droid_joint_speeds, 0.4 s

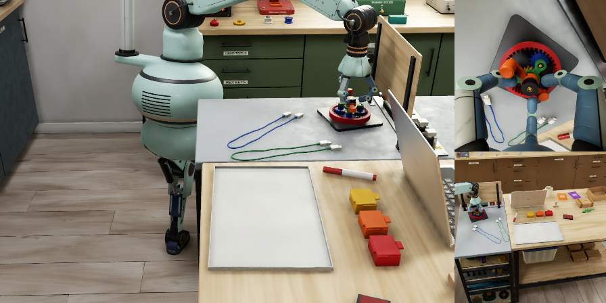R joints 105 62 48 8 72 31, -199 -662 941, -1 0 -100, -75 -66 1, 43, tips 0 -31 132, 26 13 132, -22 17 132. Torso joints 262. Base. Camera -1771 -955 1621, 80 36 -48, 41 -91 0

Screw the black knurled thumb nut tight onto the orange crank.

[0.02, -0.06, -0.09, -0.01, 0.15, 0.01, 0.70, 0.000, 0.005, 0.000, 0.000, 0.000, 0.000, -0.003, -0.001, 0.000, 0.000, 0.000, 0.000, 0.000]
